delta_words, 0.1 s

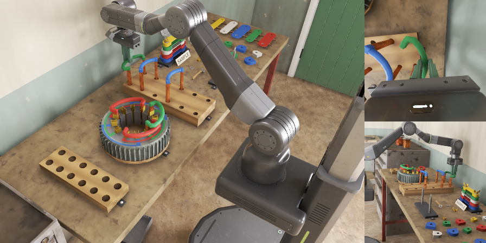R -196 761 1222, 0 100 0, -84 1 54, 15. Base. Camera 891, 3 67 74, 100 -5 0

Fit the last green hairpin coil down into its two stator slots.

R left 1 up 24 away 1 tipaway 0 close 15 B500500500
